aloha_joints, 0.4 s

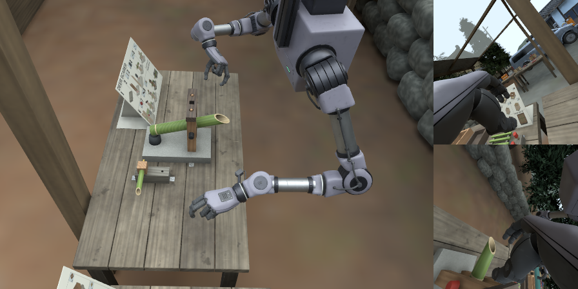R joints -10 47 115 -86 95 46, 281 -223 340, 33 45 -83, -83 56 -3, 63, tips 15 8 124, 24 86 125, 5 86 126, -11 40 66, -27 38 60. L joints -28 32 115 -32 -26 64, 439 399 307, 56 10 -82, -81 -14 -57, 42, tips 15 -19 125, 23 -75 125, 5 -76 125, -11 -40 66, -27 -38 59. Torso joints 602. Base. Camera 532 953 1327, -15 -63 -76, -98 18 5
[-0.487, 0.556, 2.010, -0.556, -0.447, 1.123, 0.44, 0.015, -0.019, 0.125, 0.023, -0.075, 0.125, 0.005, -0.076, 0.125, -0.011, -0.040, 0.066, -0.027, -0.038, 0.059, -0.173, 0.815, 2.015, -1.506, 1.664, 0.808, 0.65, 0.015, 0.008, 0.124, 0.024, 0.086, 0.125, 0.005, 0.086, 0.126, -0.011, 0.040, 0.066, -0.027, 0.038, 0.060, 0.602, 0.000, 0.000, 0.000]

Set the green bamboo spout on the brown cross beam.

[-0.486, 0.555, 2.011, -0.551, -0.446, 1.118, 0.44, 0.015, -0.019, 0.125, 0.023, -0.075, 0.125, 0.005, -0.076, 0.125, -0.011, -0.041, 0.065, -0.027, -0.038, 0.059, -0.170, 0.814, 2.014, -1.507, 1.667, 0.809, 0.65, 0.015, 0.008, 0.125, 0.024, 0.086, 0.125, 0.005, 0.086, 0.126, -0.012, 0.041, 0.065, -0.028, 0.038, 0.059, 0.602, -0.008, 0.041, -0.243]
